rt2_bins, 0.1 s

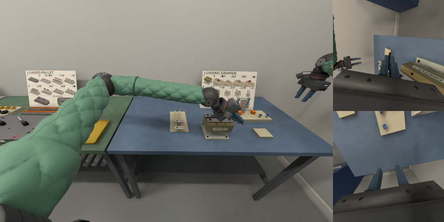R 930 -656 186, 0 0 -100, 98 21 0, 36. L 636 -237 170, 7 -83 -55, 4 56 -83, 4. Base. Camera 150 18 526, 79 19 -58, 23 -97 0

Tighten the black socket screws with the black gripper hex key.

0 128 127 127 128 128 128 172 134 116 121 146 109 120 254 128 128 128
